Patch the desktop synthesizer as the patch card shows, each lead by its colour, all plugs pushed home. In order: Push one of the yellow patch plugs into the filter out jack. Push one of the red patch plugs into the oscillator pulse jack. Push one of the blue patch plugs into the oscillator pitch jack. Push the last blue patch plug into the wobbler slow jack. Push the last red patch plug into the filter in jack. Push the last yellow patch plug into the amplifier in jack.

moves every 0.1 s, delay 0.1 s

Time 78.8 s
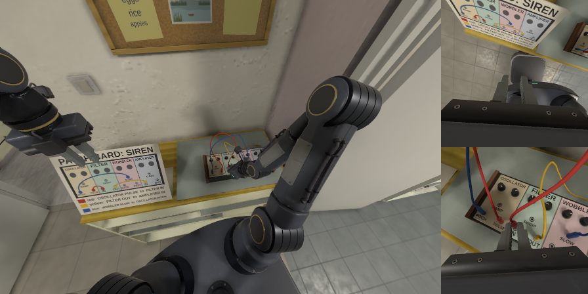C551 R511662350458577548576500566009e559543313 L414581305500600500592500538022e419533228

hold
hold
hold
hold
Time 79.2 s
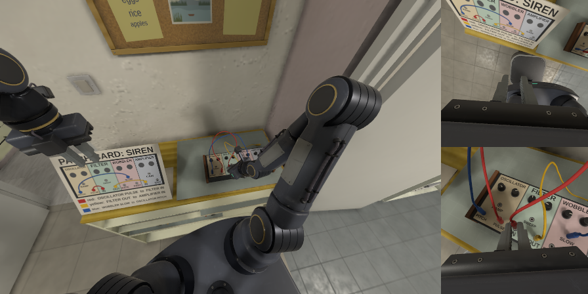C551 R511662350458577548575500566009e559543313 L414581305500600500592500538022e419533228

hold
hold
hold
hold
R500503499500501502500
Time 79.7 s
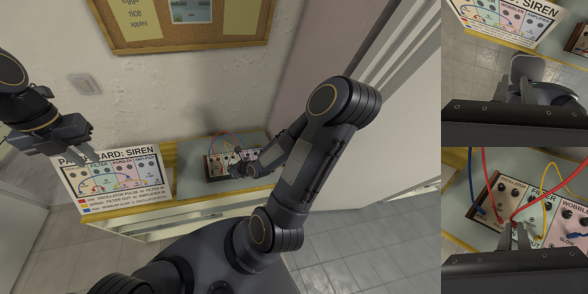C551 R511662350458577548575500566009e559543313 L414581305500600500592500538022e419533228

R500505499501502503500
R501506499
R501505499
R500505499
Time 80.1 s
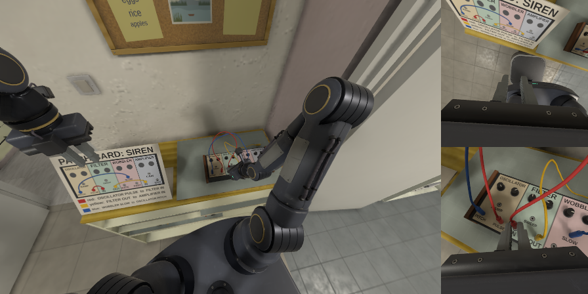C551 R511664350457576549576501564009e559545316 L414581305500600500592500538022e419533228

R500505500
R500504500
hold
hold
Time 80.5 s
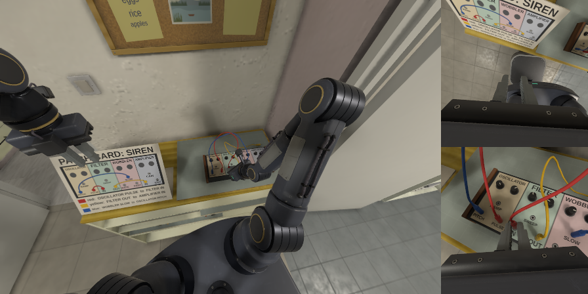C551 R511666350457575550577501564009e559547319 L414581305500600500592500538022e419533228

hold
R501504499499500499500
R501507499498500499500
R501509499498500499500
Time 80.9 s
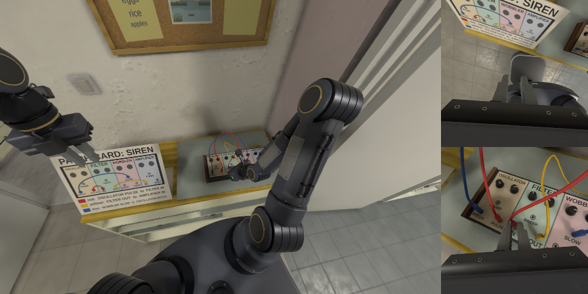C551 R511666350457576550576501564009e558547320 L414581305500600500592500538022e419533228

R501510499498500499500
R501512498497500498500
R501513498496500498500
R501513498496500498500
